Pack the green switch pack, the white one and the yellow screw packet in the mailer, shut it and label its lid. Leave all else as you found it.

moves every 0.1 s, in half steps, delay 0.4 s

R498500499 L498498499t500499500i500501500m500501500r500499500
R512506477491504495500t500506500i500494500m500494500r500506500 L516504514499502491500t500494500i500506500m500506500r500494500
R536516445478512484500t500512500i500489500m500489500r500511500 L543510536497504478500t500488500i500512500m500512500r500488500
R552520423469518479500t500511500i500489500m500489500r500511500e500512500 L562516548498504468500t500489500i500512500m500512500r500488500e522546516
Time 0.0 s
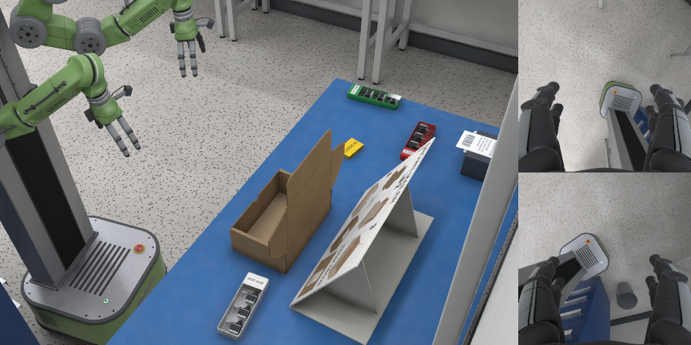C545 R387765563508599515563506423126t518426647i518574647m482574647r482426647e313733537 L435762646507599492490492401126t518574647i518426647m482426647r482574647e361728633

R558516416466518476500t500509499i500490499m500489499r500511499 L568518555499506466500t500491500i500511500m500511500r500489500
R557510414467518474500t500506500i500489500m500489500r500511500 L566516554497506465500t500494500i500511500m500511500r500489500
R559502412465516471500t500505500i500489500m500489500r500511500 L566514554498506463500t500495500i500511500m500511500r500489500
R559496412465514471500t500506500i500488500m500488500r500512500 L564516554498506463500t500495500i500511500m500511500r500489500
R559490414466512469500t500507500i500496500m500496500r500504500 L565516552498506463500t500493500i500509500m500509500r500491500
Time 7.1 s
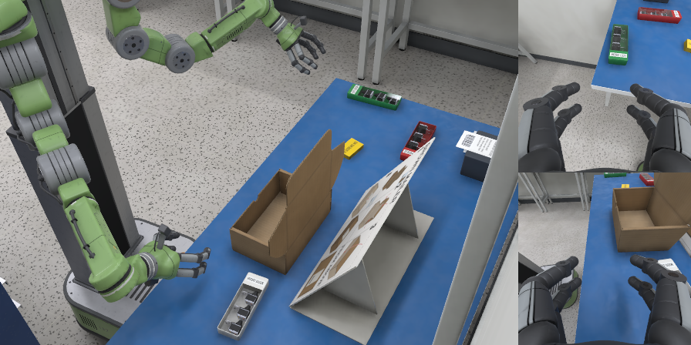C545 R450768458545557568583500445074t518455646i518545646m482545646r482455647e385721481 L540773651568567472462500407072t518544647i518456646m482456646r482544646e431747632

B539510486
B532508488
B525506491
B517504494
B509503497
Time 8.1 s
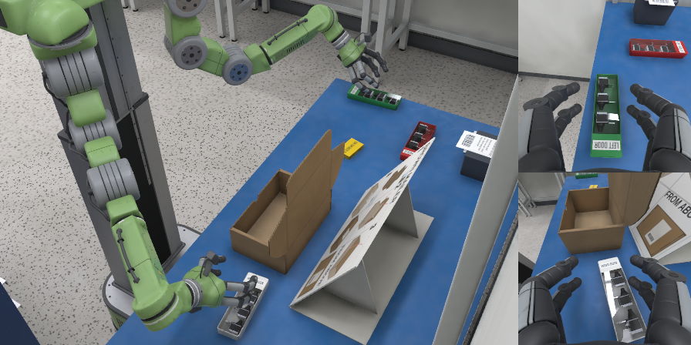C545 R473768442551557564578500438074t518455646i518545646m482545646r482455647e409721471 L578772627566567466454500411072t518544647i518456646m482456646r482544646e468747617

L503514492
L499526489498502499500
L504536489
L510540491t500497500i500503500m500503500r500497500
L508540494t500491500i500509500m500509500r500491500
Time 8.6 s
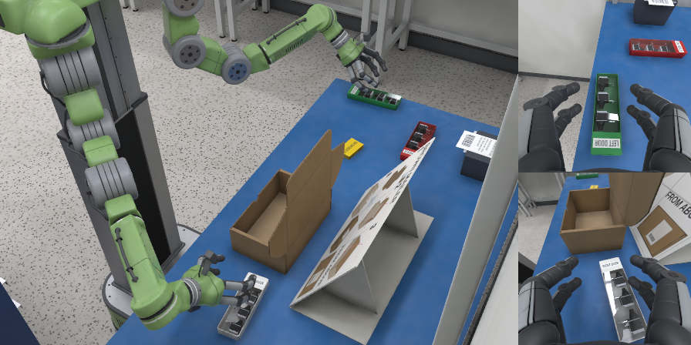C545 R473768442551557564578500438074t518455646i518545646m482545646r482455647e410721471 L578774626566567467454500411072t518544647i518456646m482456646r482544646e468747617

L503536499t500488500i500512500m500512500r500488500
L499520502t500488500i500512500m500512500r500488500
Lt500499500i500502500m500502500r500498500
L497500501t500496499i500506499m500507499r500493499
Lt500494499i500510498m500512498r500488498
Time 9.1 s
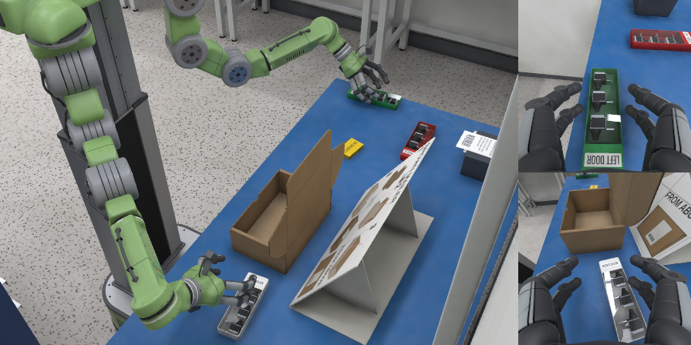C545 R473768442551557564578500438074t518455646i518545646m482545646r482455647e409721471 L580784624566567465454499411058t518537647i518463647m482463647r482537646e468749617

Lt500493499
Lr500488498
Lt500498499m500511498
hold
hold
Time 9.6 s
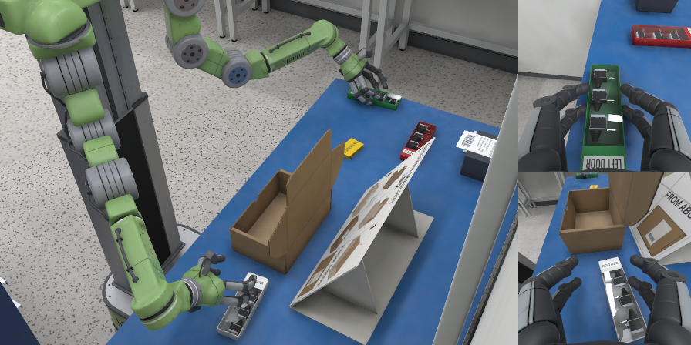C545 R473768442551557564578500438074t518455646i518545646m482545646r482455647e409721471 L580785624566567465454500411036t518527646i518475645m482467646r482533646e468749617

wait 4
L497472503
L494444500
L487432489501504498500
L476442473502512501500
L463454447500520500500
L450464424500528500500
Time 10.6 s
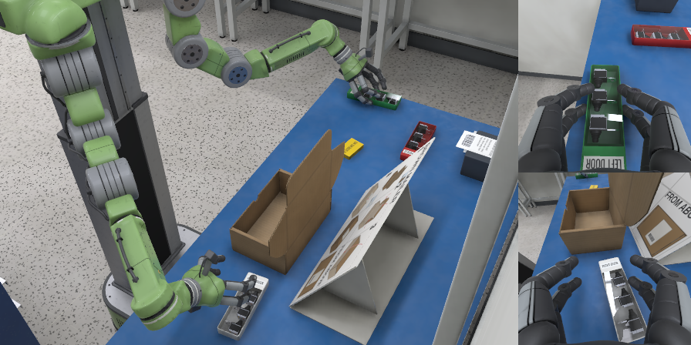C545 R473768442551557564578500438074t518455646i518545646m482545646r482455647e409721471 L580779624566567465454500411031t518525645i518478645m482467646r482533646e468748617

L444472411500532500500
L442474410500534500500
L442474410497536501500
L442474410497536501500
L442476410498536499500
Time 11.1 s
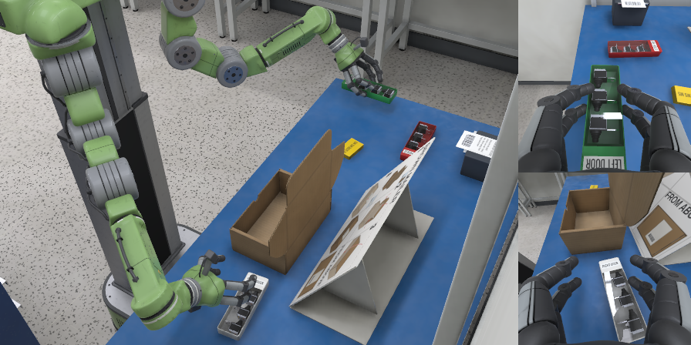C545 R473768442551557564578500438074t518455646i518545646m482545646r482455647e410721471 L569768608558567455438501422031t518525645i518478645m482467646r482533646e462747613

L444476411500534500500
L442476409499534502500e490498486
L442478409497536501500e494500487
L442480409497536501500
L442484409499536502500
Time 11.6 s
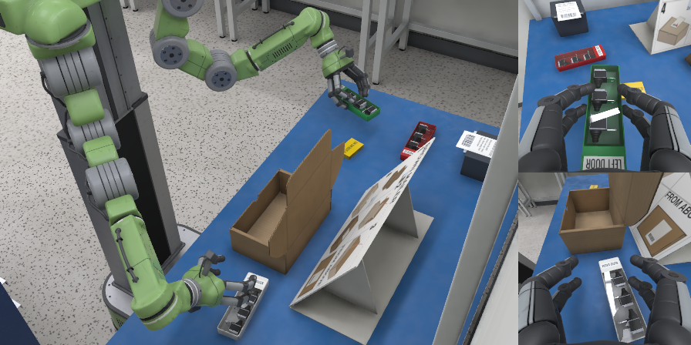C545 R473768442551557564578500438074t518455646i518545646m482545646r482455647e409721471 L554762584542567439417501444031t518525645i518478645m482467646r482533646e456746608

L440486408500534500500
L440488408498534499500
L440492408497536501500
L440494408497536501500
L440498408497534501500
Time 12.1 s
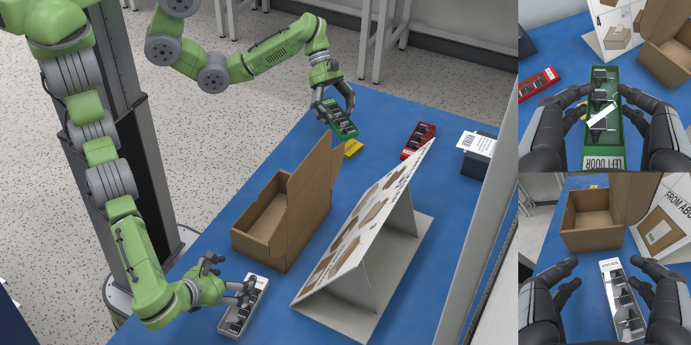C545 R473768442551557564578500438074t518455646i518545646m482545646r482455647e410721471 L538757559521568430404501472031t518525645i518478645m482467646r482533646e454745605

L441500406497534501500
Re501498498 L441500406500536500500e521502475
L441502406500536500500
L441502406497536501500
L442502409497534501500
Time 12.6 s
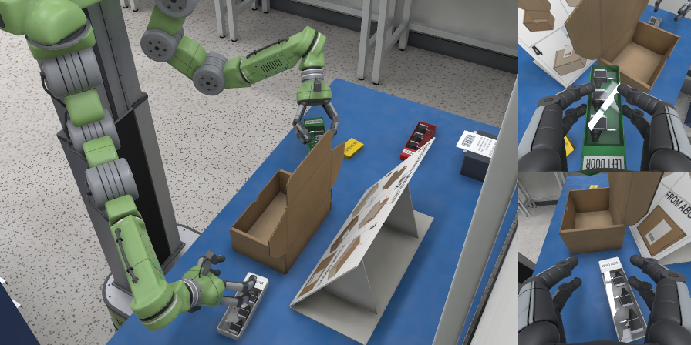C545 R473768442551557564578500438074t518455646i518545646m482545646r482455647e409721471 L522756534498567426400500503031t518525645i518478645m482467646r482533646e455744601

L442502409498534499500
L441502406498534499500
L441502406500534500500
L445502414499530502500
L464500445497520501500
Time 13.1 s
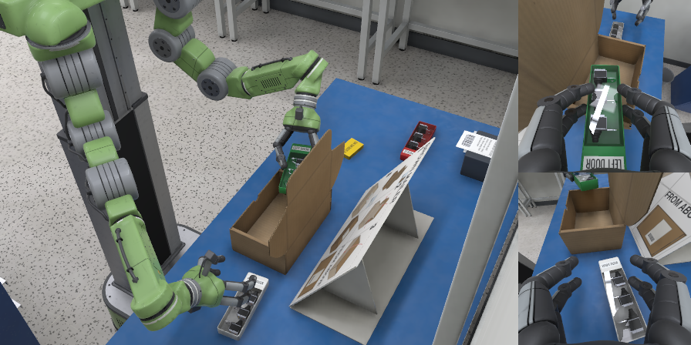C545 R473768441551557564578500438074t518455646i518545646m482545646r482455647e409721471 L508757512477567430405500531031t518525645i518478645m482467646r482533646e461742592

hold
L497498501
hold
hold
hold
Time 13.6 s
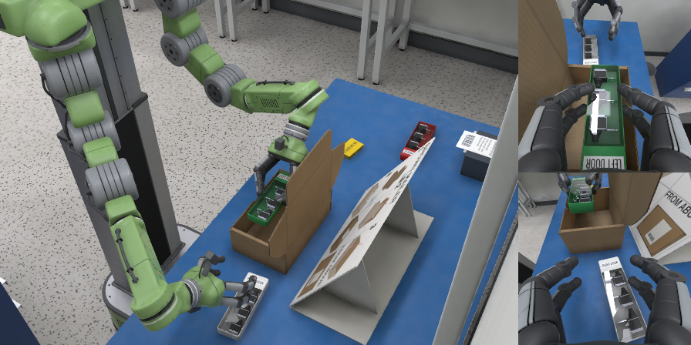C545 R473768441551557564578500438074t518455646i518545646m482545646r482455647e409721471 L495758492460567438415500553031t518525645i518478645m482467646r482533646e466739581

hold
L501498503
L501498503
hold
hold
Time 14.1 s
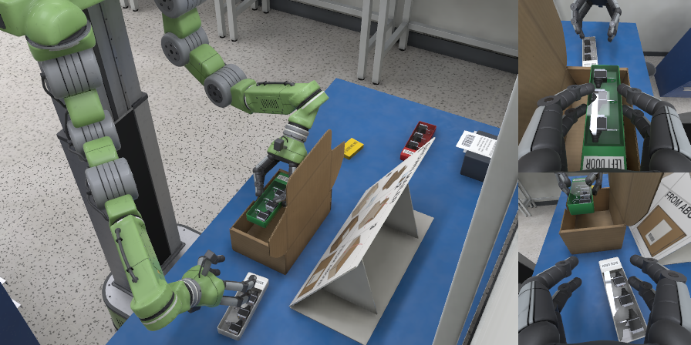C545 R473768441551557564578500438074t518455646i518545646m482545646r482455647e409721471 L495758492460567437415500553031t518525645i518478645m482467646r482533646e466739581

hold
L507522498
L515544493
L518554491
L512556496
L506554500
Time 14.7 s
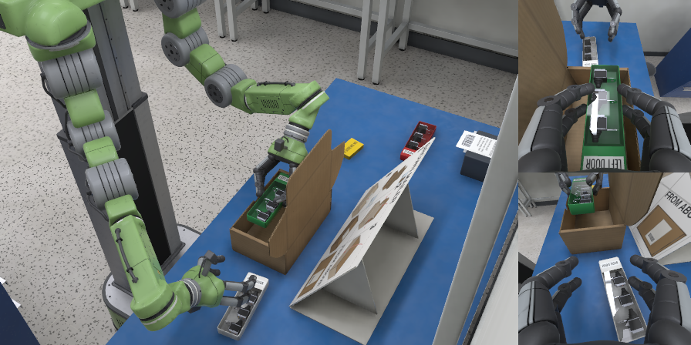C545 R473768441551557564578500438074t518455646i518545646m482545646r482455647e409721471 L496760492460567437415500553031t518525645i518478645m482467646r482533646e466740581

L501554503
L499548504
L499544504t500501500r500489498
L499534504501500498500t500504501i500496501m500507499r500493499
L499526504t500510502i500488502m500499500r500501500
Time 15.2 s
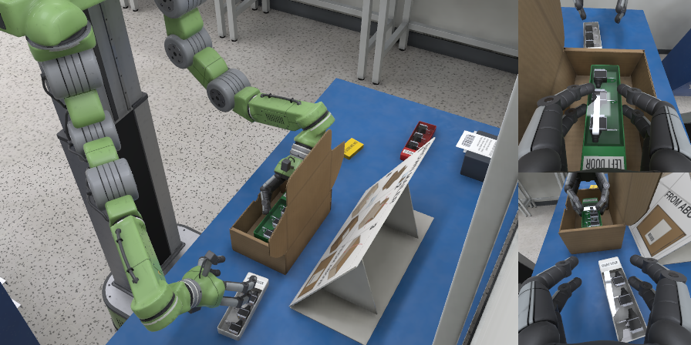C545 R473768441551557564578500438074t518455646i518545646m482545646r482455647e409721471 L499775490460567437415499553031t518525645i518478645m482467646r482533646e467743581

L499512502t500513502i500483502m500493500r500506500
Lt500511501m500493500r500507500
L499498504t500506500m500493500r500506500
Lm500497500r500503500
hold
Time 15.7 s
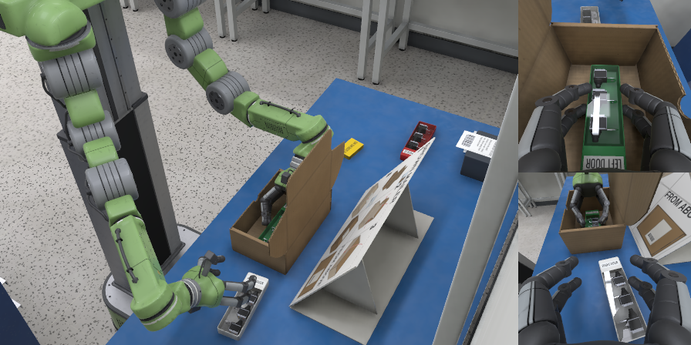C545 R473768441551557564578500438074t518455646i518545646m482545646r482455647e409721471 L499784490460567437415500553049t518534647i518468646m482465647r482535647e466745581

hold
R503504467 L501460503
R507510437 L499420502
R507506449 L495402502
R502502482498502499500 L490402509t500503500i500497500m500498500r500503500
Re499518504 L493400532503496499500t500508500i500491500m500492500r500508500
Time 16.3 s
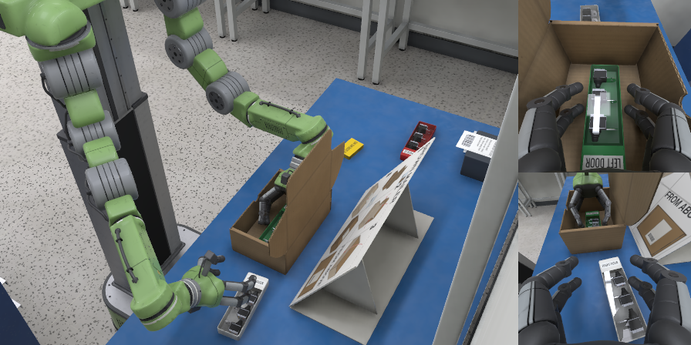C545 R473768441551557564578500438074t518455646i518545646m482545646r482455647e410720468 L499783490460567438415500553063t518540647i518461647m482460647r482540647e466745581

Re499514504 L500402555508490496500t500512500i500487500m500488500r500512500e498482512
L513406568510486495500
L527412570513484494500
L537418572513480494500
L543422572511478493500
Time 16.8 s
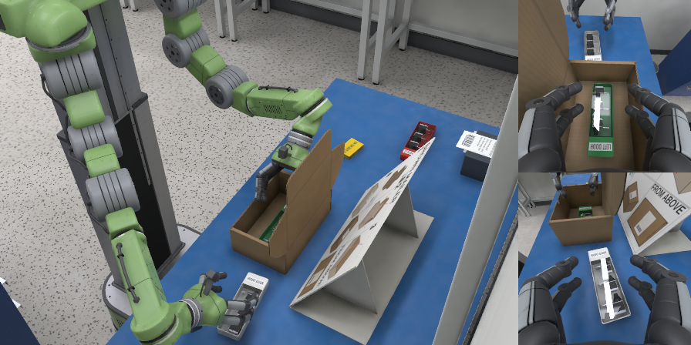C545 R474770432551557564578500438074t518455646i518545646m482545646r482455647e412720462 L498758494463569437414500551073t518545647i518456647m482456647r482544647e466739583

L548432569504472495500
L553446567496468499500
L555468557487468502500
L553486543480468504500
L550498532477468505500
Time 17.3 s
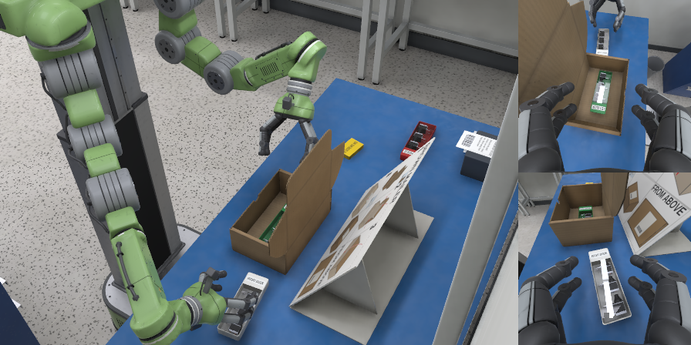C545 R474770432551557564578500437074t518455646i518545646m482545646r482455647e412719462 L507736512479576439406502534088t518552647i518448647m482448647r482552647e466729588

L546502526478472503500
L528502518485482501500
L509500510
hold
hold
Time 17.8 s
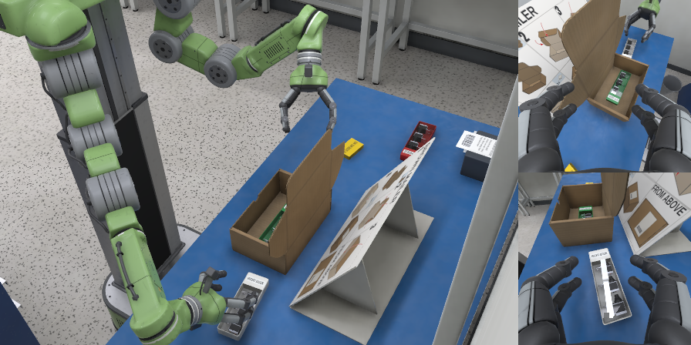C545 R474770432551557564578500437074t518455646i518545646m482545646r482455647e412719462 L523730524499564423400502503088t518552647i518448647m482448647r482552647e464734595

hold
hold
R499498504
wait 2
R510522514
R519544525
R521548526
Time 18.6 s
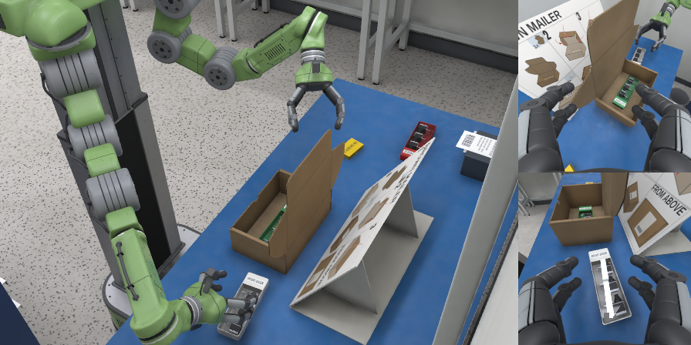C545 R474770432551557564578500437074t518455646i518545646m482545646r482455647e412720462 L524730525501562422400502499088t518552647i518448647m482448647r482552647e464735596

R515542518t500503500i500497500m500497500r500503500
R507540511t500509500i500491500m500491500r500509500
R502534507t500512500i500488500m500488500r500512500
R499518504t500512500i500488500m500488500r500512500
Rt500501500i500498500m500498500r500502500
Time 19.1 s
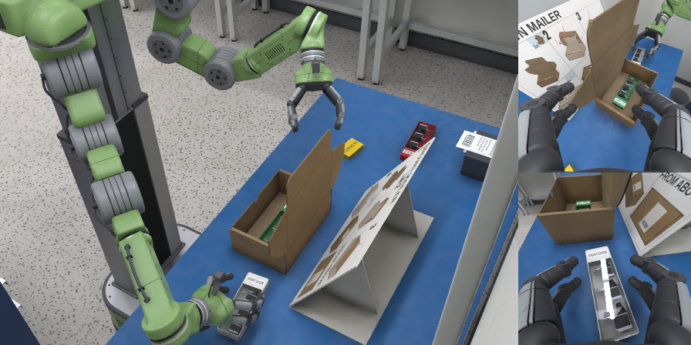C545 R478780436551557564578500438073t518455646i518545646m482545646r482455647e414725464 L524730525501562422400502499088t518552647i518448647m482448647r482552647e464735596

Rt500503499i500495499m500494499r500506499
R499498502t500505499i500491498m500489498r500511498
Rt500507499i500490498m500488498r500512498
Rt500507499i500490498m500487498r500513498
hold
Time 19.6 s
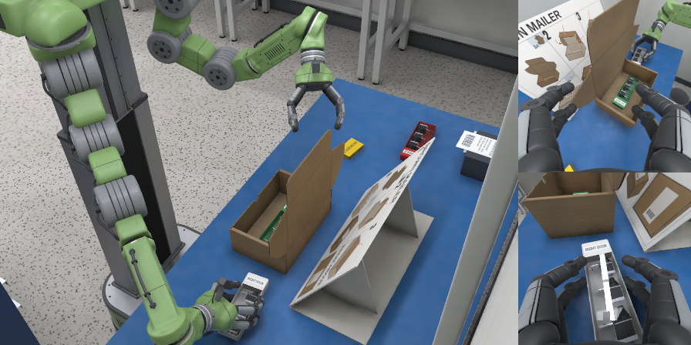C545 R478784437551557564578500437051t518466646i518533646m482535646r482465647e414727464 L524730525501562422400502499088t518552647i518448647m482448647r482552647e464735596

Ri500497500
R499494504
R499470504499500502500 Le506506496
R498444506e496488511
R495428513500502500500
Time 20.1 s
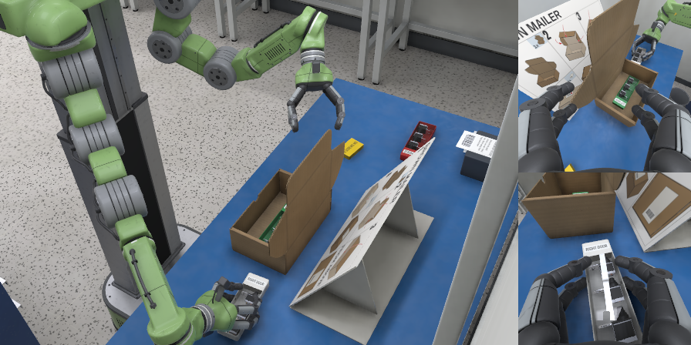C545 R478784437551557564578500437030t518475645i518521644m482533646r482466646e414727464 L524730525501562422400502499088t518552647i518448647m482448647r482552647e464735596

R490424524500504500500
R483418543500506500500
R481416561502508501500
R494426580503508499500
R511442592503506499500
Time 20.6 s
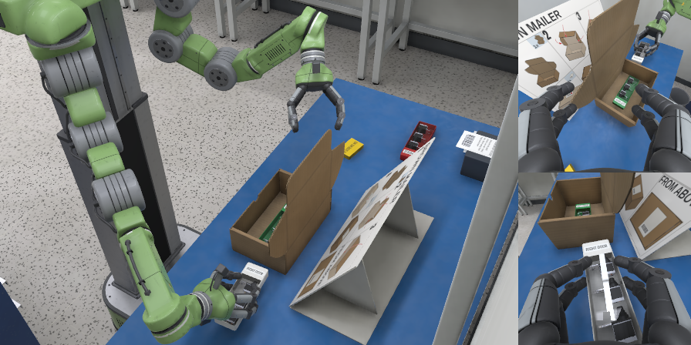C545 R477769440552558562576500435030t518475645i518521644m482533646r482466647e412725469 L524730525501562422400502499088t518552647i518448647m482448647r482552647e464735596

R530466599
R544484600502500501500e495524564 Le503498499
R553498598
R556506595503500499500
R556510595
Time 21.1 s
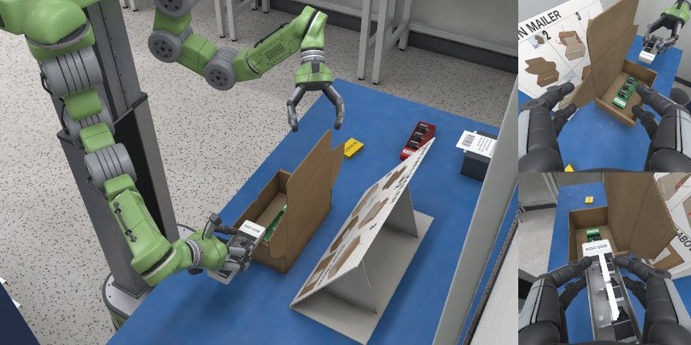C545 R480754462556558559572500431030t518475645i518521644m482533646r482466647e405724490 L524730525501562422400502499088t518552647i518448647m482448647r482552647e464735596

R556510595501502498500
R559512594
R555512586
R534508556
hold
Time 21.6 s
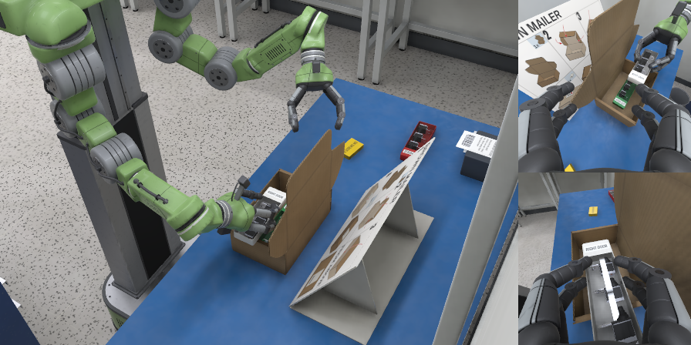C545 R495756487557558558572500430030t518475645i518521644m482533646r482466647e405731503 L524730525501562422400502499088t518552647i518448647m482448647r482552647e464735596

R499500502
L496498499
hold
hold
R498500499
